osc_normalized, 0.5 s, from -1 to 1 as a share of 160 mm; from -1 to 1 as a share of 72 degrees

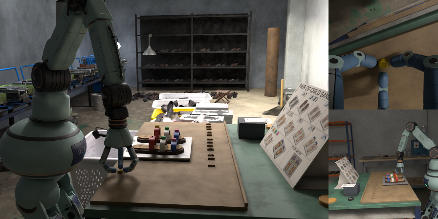R 320 -255 879, 0 0 -100, 76 65 0, 26, tips 0 -21 132, 18 11 133, -18 10 132. Base. Camera 593 -1249 1299, -12 97 -21, 99 12 -1

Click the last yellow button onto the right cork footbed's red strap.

[-0.001, 0.001, -0.040, 0.000, 0.000, 0.000, 0.77, 0.000, 0.032, 0.000, -0.058, -0.032, -0.003, 0.058, -0.032, -0.001, 0.000, 0.000, 0.000]
